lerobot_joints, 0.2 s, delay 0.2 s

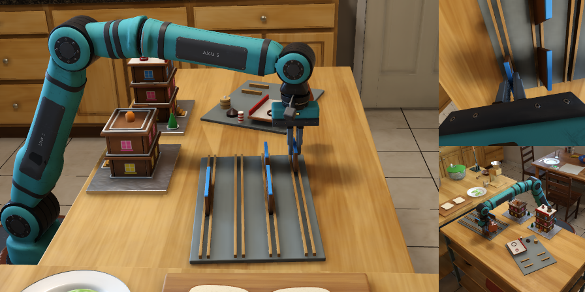R joints -4 20 78 0 82 -103, 860 55 922, 0 0 -100, -96 -29 0, 8. Base. Camera 1120 -1228 1597, -30 84 -45, 95 31 -5
{"j1.pos": -4.0, "j2.pos": 20.2, "j3.pos": 77.7, "j4.pos": -0.1, "j5.pos": 82.0, "j6.pos": -102.6, "grip.pos": 7, "forward.pos": 0.0, "left.pos": 0.0, "turn_left.pos": 0.0}

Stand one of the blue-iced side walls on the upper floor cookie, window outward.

{"j1.pos": -4.1, "j2.pos": 12.8, "j3.pos": 79.7, "j4.pos": -0.1, "j5.pos": 87.3, "j6.pos": -86.8, "grip.pos": 7, "forward.pos": -0.1, "left.pos": 0.0, "turn_left.pos": 0.0}
